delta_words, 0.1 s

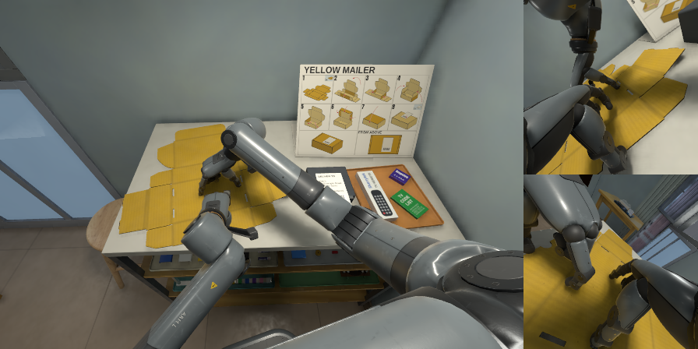R -136 578 438, -2 100 1, -98 -2 -18, 71, tips 15 -14 121, 29 103 124, 6 44 75, -13 41 67. L -104 574 330, -1 98 19, 13 19 -97, 48, tips 18 0 117, 27 -84 117, 6 -44 75, -13 -40 67. Base. Head -17 50. Camera 593, 0 76 65, 100 0 0

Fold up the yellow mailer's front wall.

R right 3 down 16 near 1 tipnear 1 close 15t506506502i498487503m500500500r500500501 L left 4 down 5 away 10 tipaway 1 close 15t499485496i500500500m500500500r500500500 B500500500 E500500
